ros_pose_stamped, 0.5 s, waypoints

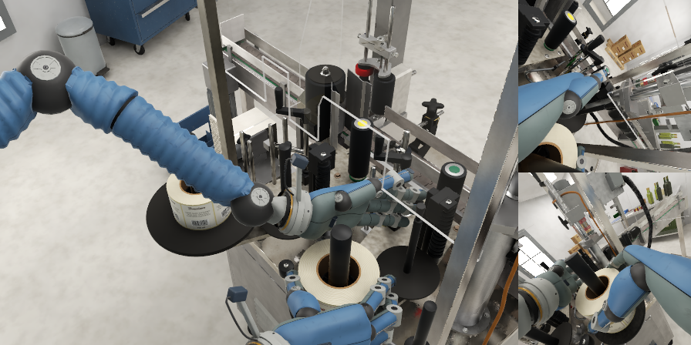R 744 -74 79, 63 62 -47, 70 -71 0, 147, tips 27 -9 198, 37 168 198, 7 158 200, -22 159 194. L 902 -114 136, 37 -91 -17, -81 -41 43, 42, tips 92 -165 119, 47 -224 161, 4 -242 165, -30 -231 155. Camera 356 -455 902, 38 61 -70, 81 -59 -7
right_pose: {position: {x: 0.7442, y: -0.0744, z: 0.0791}, orientation: {x: -0.793, y: -0.325, z: -0.477, w: 0.195}}
right_gripper: {position: 0.1470}
right_thumb: {thumb_x: 0.0265, thumb_y: -0.0095, thumb_z: 0.1979}
right_index: {index_x: 0.0373, index_y: 0.1685, index_z: 0.1979}
right_middle: {middle_x: 0.0071, middle_y: 0.1583, middle_z: 0.1996}
right_ring: {ring_x: -0.0219, ring_y: 0.1589, ring_z: 0.1939}
left_pose: {position: {x: 0.9023, y: -0.1141, z: 0.1361}, orientation: {x: 0.714, y: -0.276, z: 0.440, w: 0.469}}
left_gripper: {position: 0.0420}
left_thumb: {thumb_x: 0.0916, thumb_y: -0.1652, thumb_z: 0.1190}
left_index: {index_x: 0.0466, index_y: -0.2240, index_z: 0.1607}
left_middle: {middle_x: 0.0037, middle_y: -0.2423, middle_z: 0.1650}
left_ring: {ring_x: -0.0304, ring_y: -0.2307, ring_z: 0.1554}

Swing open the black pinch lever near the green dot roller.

right_pose: {position: {x: 0.7435, y: -0.0733, z: 0.0789}, orientation: {x: -0.793, y: -0.325, z: -0.476, w: 0.196}}
right_gripper: {position: 0.1321}
right_thumb: {thumb_x: 0.0280, thumb_y: 0.0085, thumb_z: 0.2009}
right_index: {index_x: 0.0370, index_y: 0.1597, index_z: 0.2005}
right_middle: {middle_x: 0.0070, middle_y: 0.1545, middle_z: 0.1997}
right_ring: {ring_x: -0.0219, ring_y: 0.1591, ring_z: 0.1938}
left_pose: {position: {x: 0.9254, y: -0.1171, z: 0.1347}, orientation: {x: 0.713, y: -0.279, z: 0.457, w: 0.453}}
left_gripper: {position: 0.0441}
left_index: {index_x: 0.0472, index_y: -0.2284, index_z: 0.1545}
left_middle: {middle_x: 0.0117, middle_y: -0.2464, middle_z: 0.1598}
left_ring: {ring_x: -0.0305, ring_y: -0.2309, ring_z: 0.1552}
